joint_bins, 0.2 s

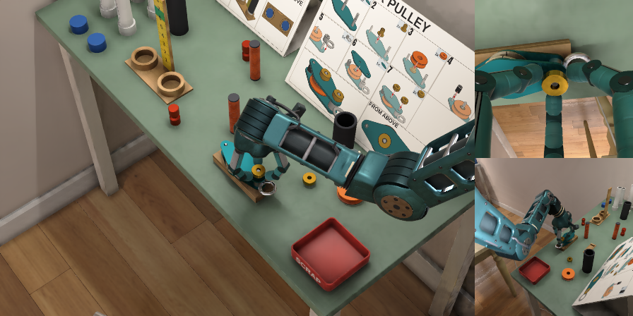R joints -17 23 78 -34 -80 -121, 544 79 67, 0 1 -100, -73 68 1, 28, tips 0 -22 151, 20 12 151, -19 11 151. Torso joints 706. Base. Camera -105 724 1316, 45 -41 -80, -70 -71 -3

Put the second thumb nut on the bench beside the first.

125 142 104 114 96 185 43 128 129 129 127 128 128 129 127 129 128 128 128 128
